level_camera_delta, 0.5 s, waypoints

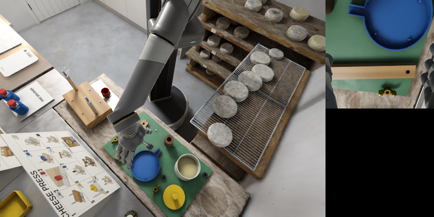R -85 751 208, 7 100 -5, -59 0 -80, 152, tips 0 -93 176, 30 91 178, 0 91 178, -30 91 178. Base. Camera 856, 4 88 48, 100 -5 0

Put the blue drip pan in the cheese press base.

R537528425505477509500t500501500i500499500m500499500r500500500
